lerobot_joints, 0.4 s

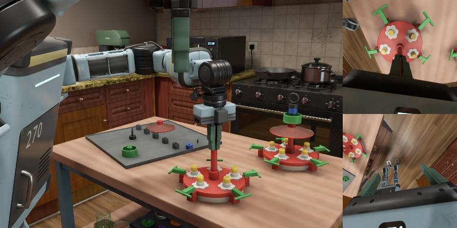R joints 140 45 -89 91 118 -115 52, 423 -266 422, 0 0 -100, 0 -100 0, 110. L joints 110 24 -97 81 96 -86 -12, 536 121 138, 0 0 -100, 93 37 0, 6. Torso joints 490. Base. Camera 399 -795 473, 2 97 -25, 100 -2 -2
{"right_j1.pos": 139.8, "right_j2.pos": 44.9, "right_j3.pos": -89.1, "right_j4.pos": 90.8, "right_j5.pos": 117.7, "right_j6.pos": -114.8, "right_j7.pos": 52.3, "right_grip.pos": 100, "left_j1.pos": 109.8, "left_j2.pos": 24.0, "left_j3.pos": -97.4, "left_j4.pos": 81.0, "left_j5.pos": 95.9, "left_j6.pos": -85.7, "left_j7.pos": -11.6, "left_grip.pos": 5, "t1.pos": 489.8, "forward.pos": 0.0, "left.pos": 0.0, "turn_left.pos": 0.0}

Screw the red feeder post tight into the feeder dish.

{"right_j1.pos": 139.8, "right_j2.pos": 44.8, "right_j3.pos": -89.1, "right_j4.pos": 90.7, "right_j5.pos": 117.6, "right_j6.pos": -114.8, "right_j7.pos": 52.2, "right_grip.pos": 100, "left_j1.pos": 108.5, "left_j2.pos": 24.1, "left_j3.pos": -96.4, "left_j4.pos": 81.0, "left_j5.pos": 94.7, "left_j6.pos": -86.1, "left_j7.pos": -60.0, "left_grip.pos": 0, "t1.pos": 490.4, "forward.pos": 0.0, "left.pos": 0.0, "turn_left.pos": 0.0}
